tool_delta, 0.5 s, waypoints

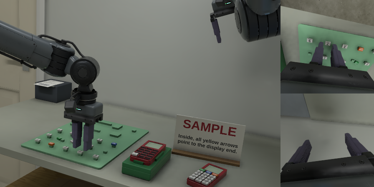R 309 43 1063, 39 91 15, -90 34 28, 94. L -133 368 855, 0 100 0, -92 0 40, 24. Base. Camera 406, 2 24 97, 100 -8 0

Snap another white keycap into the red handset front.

R500500501499500501500 L500500510500499501485 B500500500
